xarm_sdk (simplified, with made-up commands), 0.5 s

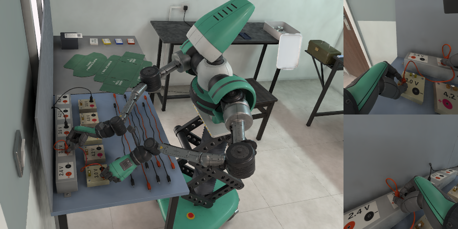R 708 143 75, 62 28 -73, 62 -75 24, 0, tips 26 39 123, 16 57 125, 7 45 65, -10 43 57, -22 41 52. L 580 274 47, 46 -41 -79, -76 -65 -10, 0, tips 22 -38 123, 16 -60 126, 6 -45 63, -11 -43 56, -22 -42 50. Base. Camera 676 1140 972, -29 -76 -58, -95 28 12
right.set_servo_cartesian([708.3, 143.2, 75.0, 161.6, -39.6, 51.7])
right.set_gripper_position(0)
right.move_thumb(26.1, 39.5, 122.5)
right.move_index(15.8, 57.2, 125.4)
right.move_middle(6.8, 44.5, 64.5)
right.move_ring(-9.9, 43.1, 57.1)
right.move_little(-22.0, 41.1, 51.7)
left.set_servo_cartesian([580.1, 274.1, 46.8, -172.5, -37.2, -54.0])
left.set_gripper_position(0)
left.move_thumb(22.3, -38.2, 122.6)
left.move_index(15.7, -60.1, 125.7)
left.move_middle(6.2, -45.3, 62.5)
left.move_ring(-10.5, -43.3, 55.9)
left.move_little(-22.4, -42.3, 50.4)
base.move(0.0, 0.0, 0.0)

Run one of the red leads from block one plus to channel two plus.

right.set_servo_cartesian([710.1, 142.2, 74.8, 161.8, -39.6, 51.4])
right.set_gripper_position(80)
right.move_thumb(9.6, 29.1, 124.3)
right.move_index(15.5, 62.4, 125.2)
right.move_middle(6.3, 43.7, 72.5)
right.move_ring(-9.9, 40.4, 66.1)
right.move_little(-21.3, 39.4, 58.4)
left.set_servo_cartesian([580.2, 274.0, 45.9, -172.7, -37.1, -53.9])
left.set_gripper_position(6)
left.move_thumb(23.1, -37.8, 122.5)
left.move_index(15.6, -60.5, 125.5)
left.move_middle(5.8, -45.2, 61.9)
left.move_ring(-10.6, -43.4, 56.0)
left.move_little(-21.8, -41.7, 50.8)
base.move(-0.1, 0.0, 0.0)
